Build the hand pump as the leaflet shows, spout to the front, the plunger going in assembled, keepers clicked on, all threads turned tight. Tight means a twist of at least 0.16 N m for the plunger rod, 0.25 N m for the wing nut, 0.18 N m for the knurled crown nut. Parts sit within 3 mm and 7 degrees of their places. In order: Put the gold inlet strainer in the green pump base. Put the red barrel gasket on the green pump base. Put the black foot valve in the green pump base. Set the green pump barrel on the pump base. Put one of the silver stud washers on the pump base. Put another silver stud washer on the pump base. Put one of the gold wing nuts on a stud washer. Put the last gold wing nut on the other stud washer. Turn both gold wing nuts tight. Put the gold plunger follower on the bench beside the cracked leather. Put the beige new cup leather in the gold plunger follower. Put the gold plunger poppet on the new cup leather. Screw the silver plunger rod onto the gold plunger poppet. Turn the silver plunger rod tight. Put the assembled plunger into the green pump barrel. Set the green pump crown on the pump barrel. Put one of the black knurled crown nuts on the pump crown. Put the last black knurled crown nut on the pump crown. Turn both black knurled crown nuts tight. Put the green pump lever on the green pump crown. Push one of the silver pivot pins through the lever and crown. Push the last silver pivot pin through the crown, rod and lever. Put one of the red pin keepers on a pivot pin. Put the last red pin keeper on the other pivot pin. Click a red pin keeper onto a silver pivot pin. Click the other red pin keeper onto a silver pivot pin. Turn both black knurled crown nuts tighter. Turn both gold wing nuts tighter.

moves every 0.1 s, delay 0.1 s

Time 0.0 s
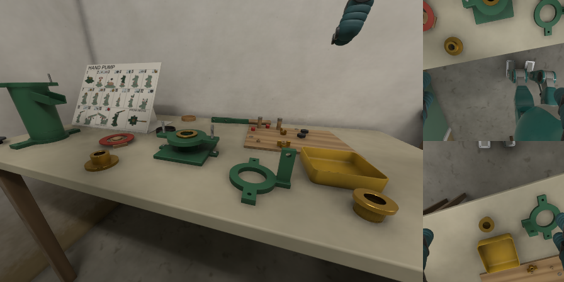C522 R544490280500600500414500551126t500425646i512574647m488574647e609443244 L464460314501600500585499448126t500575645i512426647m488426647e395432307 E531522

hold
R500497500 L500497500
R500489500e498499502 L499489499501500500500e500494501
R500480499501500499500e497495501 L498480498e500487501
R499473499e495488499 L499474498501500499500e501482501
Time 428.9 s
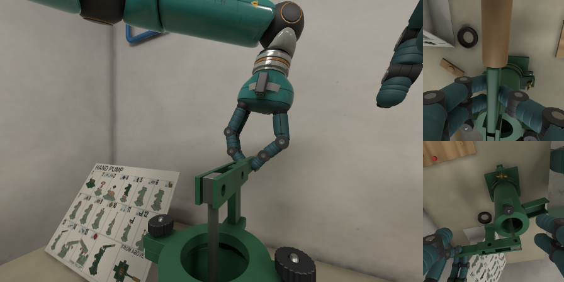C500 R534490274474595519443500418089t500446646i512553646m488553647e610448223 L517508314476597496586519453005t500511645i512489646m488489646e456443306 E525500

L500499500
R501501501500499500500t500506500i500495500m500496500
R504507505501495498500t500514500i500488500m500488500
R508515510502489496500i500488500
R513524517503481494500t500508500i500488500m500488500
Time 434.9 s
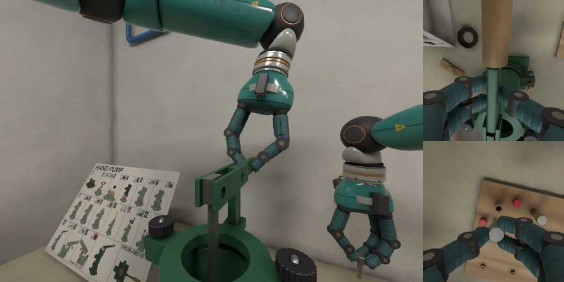C500 R572555323495600503599505487006t500488645i512512646m488511646e593486250 L517509314476597496586519453005t500511645i512489646m488489646e456442306 E525500

R476467469517485527500
R475471469519485527500
R475473469521486527500
R475474469522487526500
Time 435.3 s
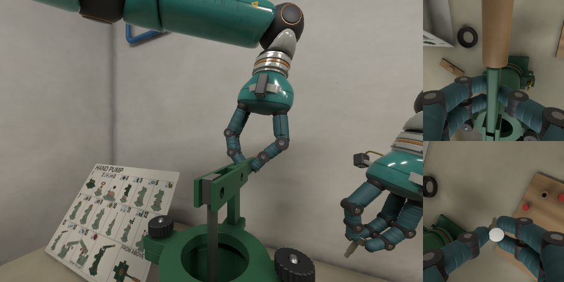C500 R561539311457588521590541513006t500488645i512512647m488511646e612488230 L517509314476597496586519453005t500511645i512489646m488489646e456443306 E525500

R475474469524488526500
R474475470525490526500
R474476470526491525500
R472475471527493524500
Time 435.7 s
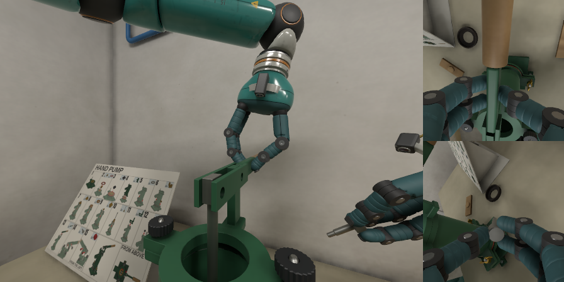C500 R547525297421549538562561550006t500488645i512512647m488511646e620506204 L517509314476597496586519453005t500511645i512489646m488489646e456442306 E525500

R469476474527495523500
R464479482524498520500
R461484491519499516500e475545496
R466491500510499509500e482526509
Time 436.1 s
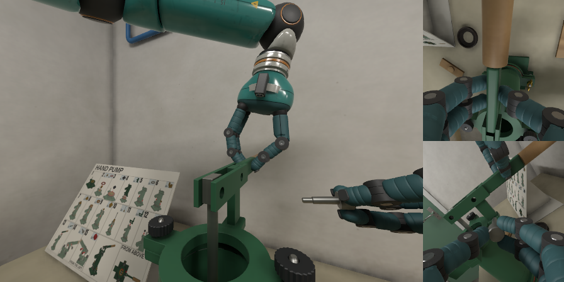C500 R534515288410511543542554573006t500488645i512512647m488511646e614523196 L517509314476597496586519453005t500511645i512489646m488489646e456442306 E525500

R475498506e491510514
R487500505501500501500e496502509
Re499500502
hold
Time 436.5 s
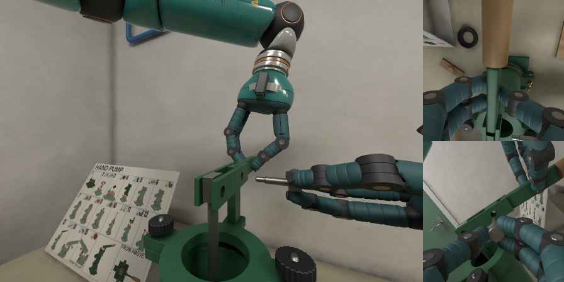C500 R523512289410499543537550579006t500488645i512512647m488511646e609529200 L517508314476597496586519453005t500511645i512489646m488489646e456442306 E525500

hold
hold
hold
hold
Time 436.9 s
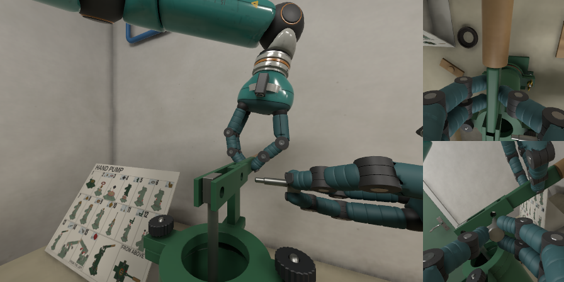C500 R523512289410499543537550579006t500488645i512512647m488511646e609529199 L517509314476597496586519453005t500511645i512489646m488489646e456442306 E525500

hold
hold
R497499501499501499500
R494498502499503499500 L501498501499500500500
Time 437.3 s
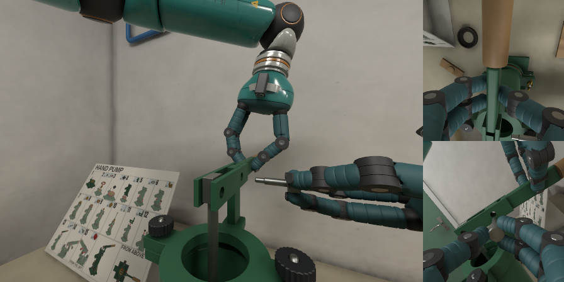C500 R523512289410499543537550578006t500488645i512512647m488511646e609529200 L517509314476597496586519453005t500511645i512489646m488489646e456442306 E525500

R493498502500503499500
R494498501500503499500
hold
R499499500
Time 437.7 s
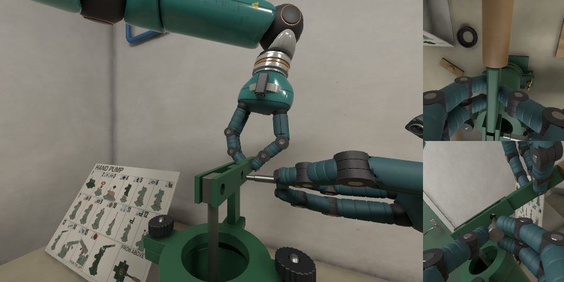C500 R521512290412501547541550576006t500488645i512512647m488511646e611526201 L517508314476597495586519453005t500511645i512489646m488489646e456443306 E525500

hold
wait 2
R498499500
R496499501
R494499502
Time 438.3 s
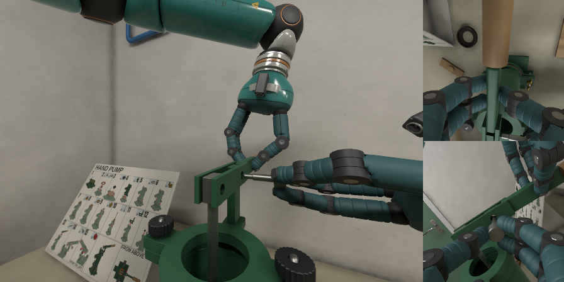C500 R520511290412501547541550576006t500488645i512512647m488511646e611526202 L517508314476597495586519453005t500511645i512489646m488489646e456443306 E525500

R494500502
R495500502t500516493i500484493
R495500502
R495500502
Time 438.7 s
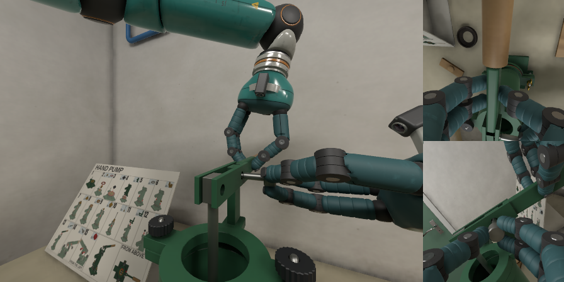C500 R518511291412501547541550576006t500488645i512512646m488511646e610526204 L517508314476597495586519453005t500511645i512489646m488489646e456443306 E525500

R495500502
R495500502
R495500502
R493500502
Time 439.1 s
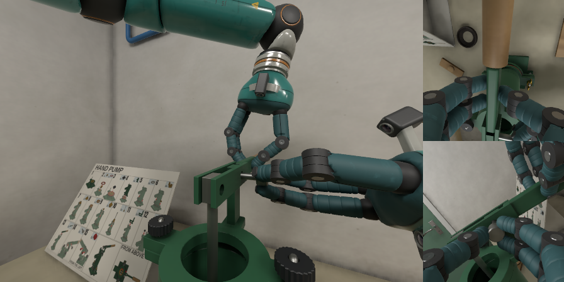C500 R516511292412501547541550576006t500488645i512511646m488511646e610525206 L517508314476597495586519453005t500511645i512489646m488489646e456443306 E525500

R500500500
hold
hold
hold
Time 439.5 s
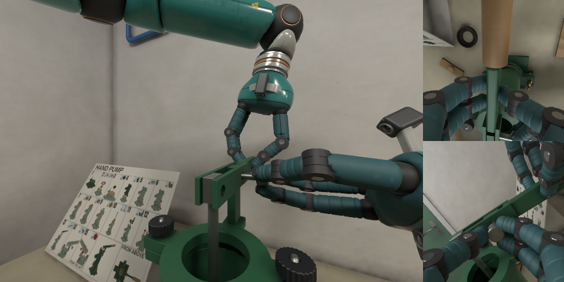C500 R516511292412501547541550576006t500488645i512511646m488510646e610526206 L517508314476597495586519453005t500511645i512489646m488489646e456443306 E525500

hold
hold
R499499500
R497499501
R495499501
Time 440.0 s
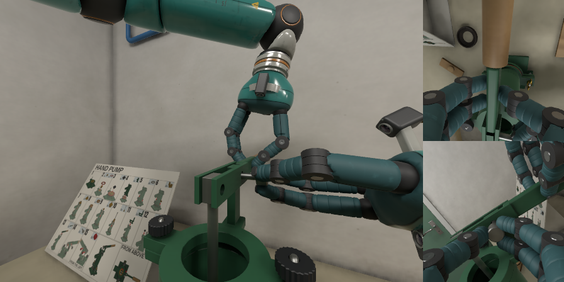C500 R516511292412501547541550576006t500488645i512511646m488510646e610525206 L517508314476597495586519453005t500511645i512489646m488489646e456443306 E525500

R494500502
R494500502
R495500501
R495500501
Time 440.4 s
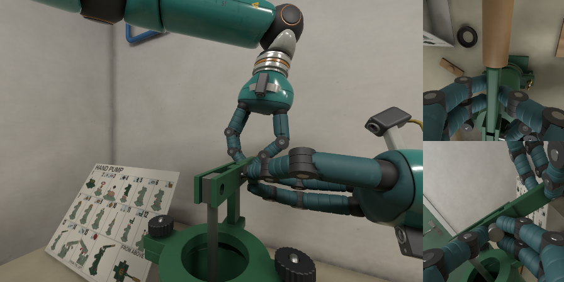C500 R513511293412501547541550576006t500488645i512511646m488511646e609525208 L517508314476597495586519453005t500511645i512489646m488489646e456443306 E525500

R494500501
hold
R500500500
hold
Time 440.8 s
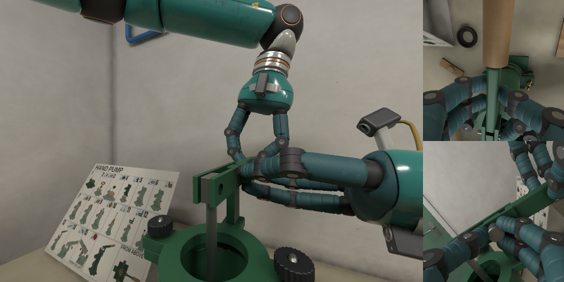C500 R512511294412501547541550576006t500488645i512511646m488511646e609525209 L517508314476597495586519453005t500511645i512489646m488489647e456443306 E525500

R499499499
hold
hold
hold
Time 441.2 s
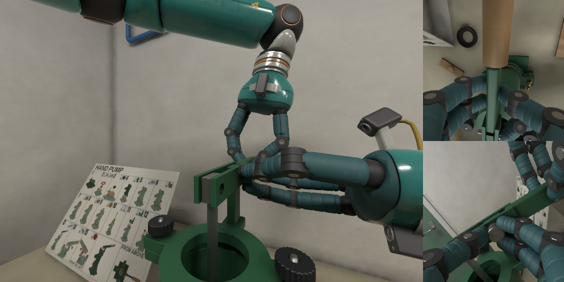C500 R512511293412501547541550576006t500488645i512511646m488511646e609525209 L517508314476597495586519453005t500511645i512489646m488489646e456443306 E525500

Rt500514494i500488495m500490497 L499501500502499499500
R499500499t500505498i500495498m500496499 L498502500503497499500
Rt500499500i500501500m500501500 L498501500502498499500
Rt500498500i500502500m500501499
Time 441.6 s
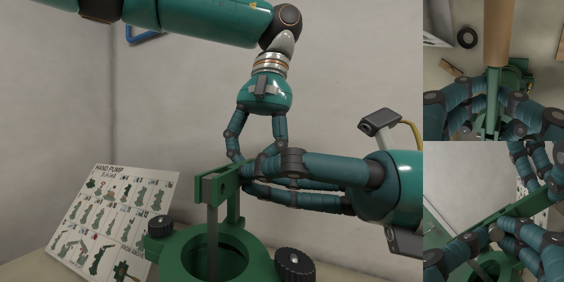C500 R512511293412501547541550576007t500488645i512512646m488512646e609525209 L516509314477597497587519455005t500511645i512489646m488489646e455442306 E525500

R500499499t500497500i500502500m500503499 L500499500501500499500
R501499499t500495500i500503500m500503500 L500499500
Rt500493500i500506500m500506500
R501500500i500506499m500507500
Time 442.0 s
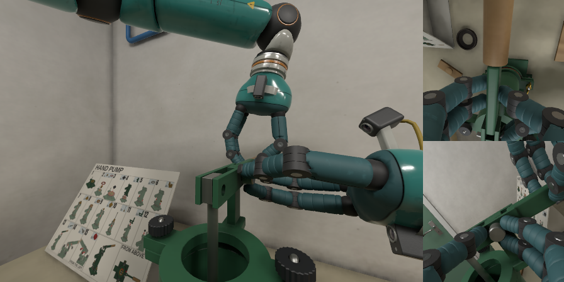C500 R513511293412501547541550576017t500482645i512516647m488516646e609525209 L516509314478598497587518455005t500511645i512489646m488489646e455442306 E525500

Ri500504500m500506500
Rm500503500
Rm500500501
Rm500499500
hold
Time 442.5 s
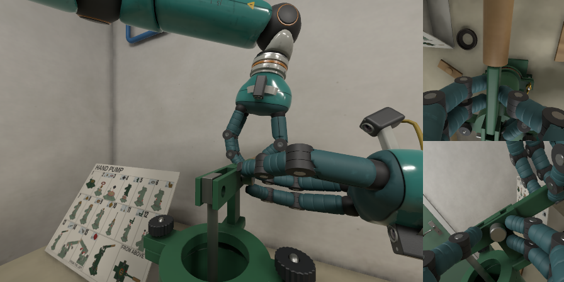C500 R513511293412501547541550576025t500479645i512521647m488521646e609525209 L516509315478598497588518455005t500511645i512489646m488489646e455442306 E525500

Rm500499500
hold
hold
hold
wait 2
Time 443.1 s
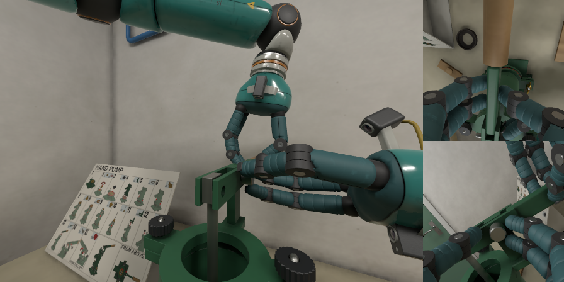C500 R513511293412501547541550576024t500479645i512521647m488520647e609525209 L516509315478598498588518455005t500511645i512489646m488489646e455442306 E525500

hold
hold
hold
hold
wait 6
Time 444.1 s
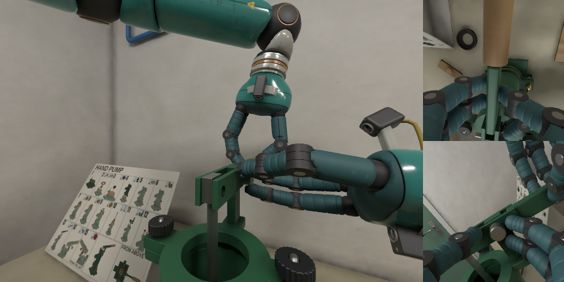C500 R513511293412501547541550576024t500479645i512521647m488520647e609525209 L516509315478598498588518455005t500511645i512489646m488489646e455442306 E525500

hold
hold
hold
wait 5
R511500495t500497500i500502500m500503500
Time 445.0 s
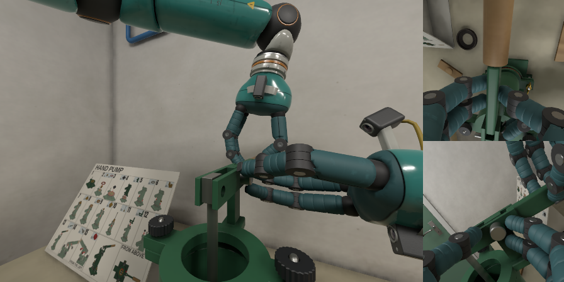C500 R513511293412501547541550576024t500479645i512521647m488520647e609525209 L516509315478598498588518455005t500511645i512489646m488489646e455442306 E525500

R523501491500500499500
R536508493497500493500
R546516500493500486500
R549523509490500479500i500501500
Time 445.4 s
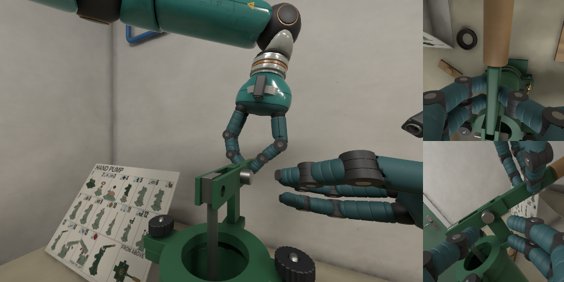C500 R525514291412509547545549575029t500476645i512522647m488523647e612524202 L516509315478598498588518455005t500511645i512489646m488489646e455442306 E525500

R548529516487500474500
R547531520486500472500
R547531521486499471500
R546532521486499470500
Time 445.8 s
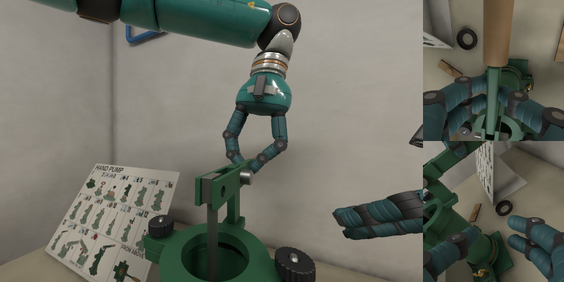C500 R546528297424550541563542566030t500476645i512523647m488523647e620506205 L516509315478598498587518455005t500511645i512489646m488489646e455442306 E525500

R545533522486500470500
R544533522486500471500
R544533522485499471500
R544534521485499470500
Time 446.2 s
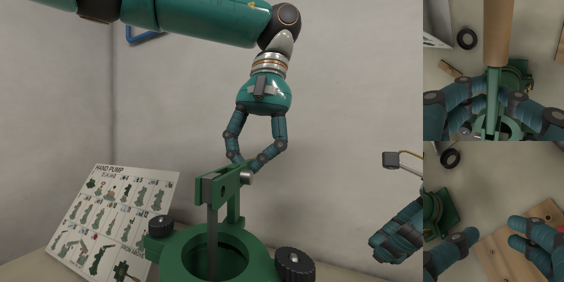C500 R568544307454585524576525560030t500476645i512523647m488523647e617495219 L516509315478598498587518455005t500511645i512489646m488489646e455442306 E525500

R542535521486499471500
R538536520488499474500
R531536517490499478500
R518531510494499486500
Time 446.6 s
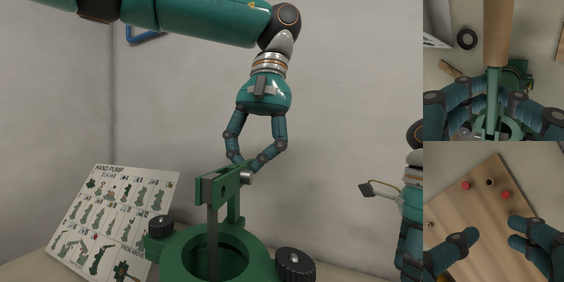C500 R587560315491600504581505558030t500476645i512523647m488523647e606491238 L516509315478598498587518455005t500511645i512489646m488489646e455442306 E525500

R506524504498499495500
R501515500
hold
hold
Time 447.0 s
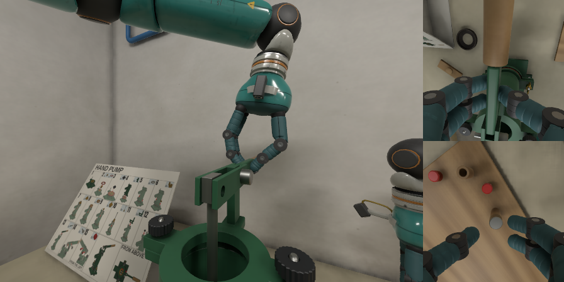C500 R590568316499600500581501559030t500476645i512523647m488523647e599494244 L516509315478598498588518455005t500511645i512489646m488489646e454442306 E525500

hold
hold
hold
hold
hold
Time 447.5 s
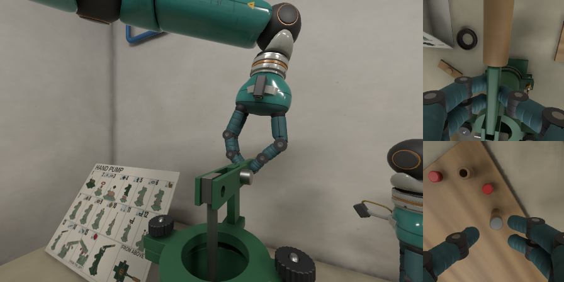C500 R590568316499600500581500559030t500476645i512523647m488523647e599494244 L516509315478598498588518455005t500511645i512489646m488489646e455442306 E525500

hold
R500507500
R501515500
R501518500
R501515500
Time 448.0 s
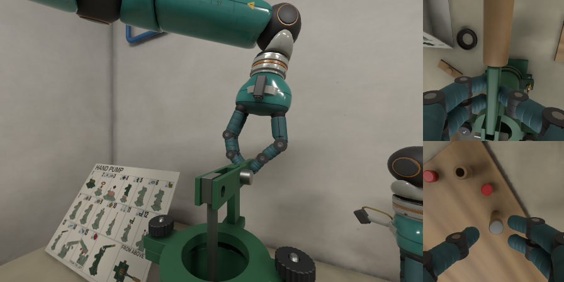C500 R590573316499600500581501559030t500476645i512523647m488523647e598496244 L516509315478598498588518455005t500511645i512489646m488489646e455442306 E525500

R501508500
R500502500500500499500
hold
R499500500500500500500
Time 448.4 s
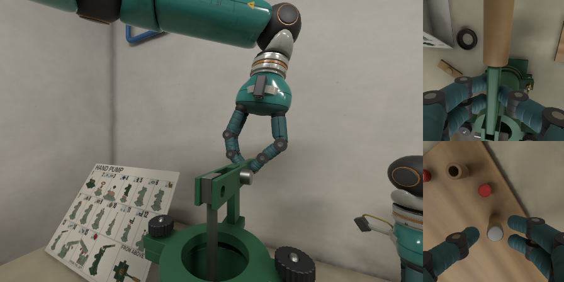C500 R591576316500600500581500559030t500476645i512523647m488523647e597498245 L516509315478598498587518455005t500511645i512489646m488489646e455442306 E525500

hold
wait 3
Rt500504500i500495500m500495500
hold
Rt500504500i500495500m500495500
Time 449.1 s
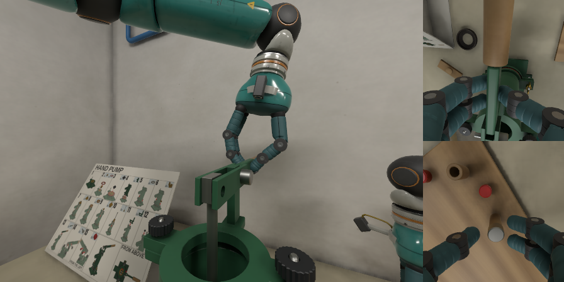C500 R591576316500600500581500559026t500478645i512521647m488521647e597498245 L516509315478598498588518455005t500511645i512489646m488489646e455442306 E525500

Rt500504500i500495500m500495500
Rt500504500i500495500m500495500
Rt500504500i500495500m500495500
Rt500504500i500494500m500495500
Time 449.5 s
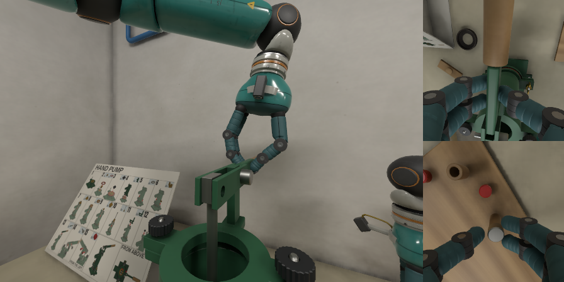C500 R591576316500600500581500559016t500482645i512516647m488516647e597498245 L516509315478598498588518455005t500511645i512489646m488489646e455442306 E525500

Rt500504500i500494500m500495500
Rt500504501i500494500m500495500
Rt500503499i500497499m500497499
Rt500510495i500492496m500492496
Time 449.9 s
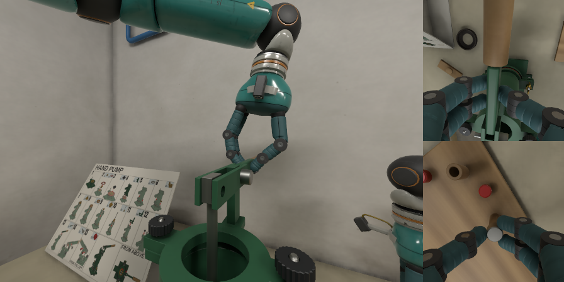C500 R591576316500600500581500559009t500485646i512512648m488512647e597498245 L516509315478598498588518455005t500511645i512489646m488489646e455442306 E525500

Rt500517491i500487493m500487493
Rt500518491i500485493m500486494
Rm500486494
Rt500517492
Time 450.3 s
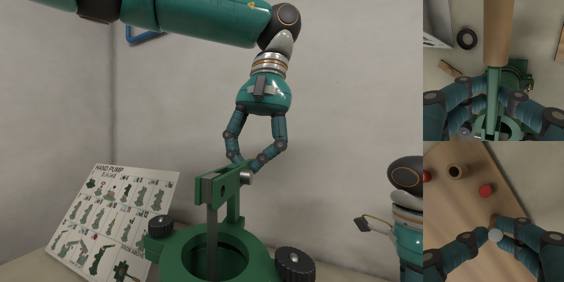C500 R591576316500600500581500559006t500487645i512510646m488511646e597498245 L516509315478598498587518455005t500511645i512489646m488489646e455442306 E525500

hold
hold
hold
hold
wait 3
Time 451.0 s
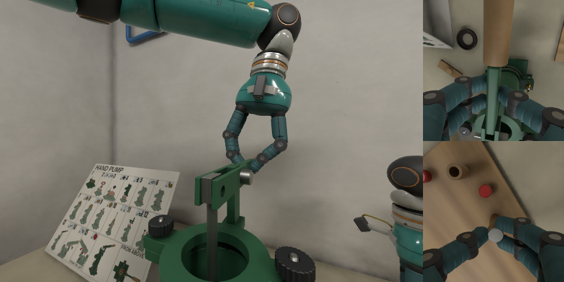C500 R591576316500600500581500559006t500487645i512510646m488511646e597498245 L516509315478598498588518455005t500511645i512489646m488489646e455442306 E525500

hold
hold
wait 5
R500490500
R500481500
